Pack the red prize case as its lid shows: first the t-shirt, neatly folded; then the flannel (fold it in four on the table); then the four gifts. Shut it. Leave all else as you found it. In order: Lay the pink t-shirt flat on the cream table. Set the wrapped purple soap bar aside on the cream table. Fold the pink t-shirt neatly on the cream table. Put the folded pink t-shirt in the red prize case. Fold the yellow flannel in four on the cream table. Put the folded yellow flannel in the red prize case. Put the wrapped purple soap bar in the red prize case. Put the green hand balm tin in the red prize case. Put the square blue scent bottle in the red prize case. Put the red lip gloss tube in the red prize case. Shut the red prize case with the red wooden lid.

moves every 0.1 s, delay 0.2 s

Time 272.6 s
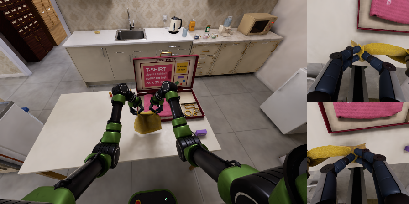C549 R511679383500600500600500509000t500485643i512499645m488500645e547644302 L475679379500600500600500509000t500516643i512498647m488499645e453644293 E494549

R501510488 L501510488
R501510488 L501510487
R501510487 L501509487
R501509486 L501508487
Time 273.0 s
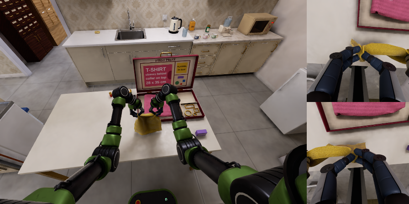C549 R512682380500600500600500509000t500485643i512499645m488500645e548646299 L475682377500600500600500509000t500516643i512498647m488499645e452646291 E494549

R501509485 L501509485
R501508484 L502509484
R502508482 L502508483
R502508481 L502508481
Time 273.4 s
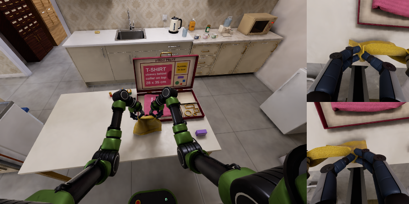C549 R512685377500600500600500509000t500485643i512499645m488500645e548649296 L475685373500600500600500509000t500516643i512498647m488499645e452648287 E494549

R502509481 L502508481
R502509481 L502510480
R502510481 L502510481
R502511481 L501512481
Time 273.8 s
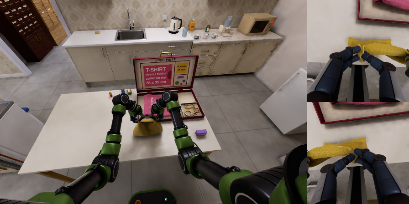C549 R512688372500600500600500509000t500485643i512499645m488500645e549652291 L476688368500600500600500509000t500516643i512498647m488499645e452651282 E494549

R502513480 L501512481
R502513480 L502513480
R502514480 L502513480
R501514480 L502514479
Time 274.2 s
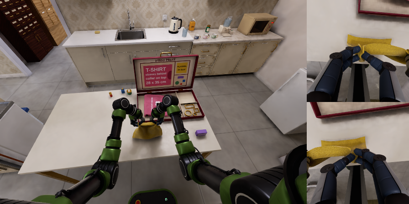C549 R513691366500600500600500509000t500485643i512499645m488500645e550654286 L476692363500600500600500509000t500516643i512498647m488499645e452654277 E494549

R501514480 L502515480
R501515481 L502515481
R502515481 L501515482
R502515483 L501515482
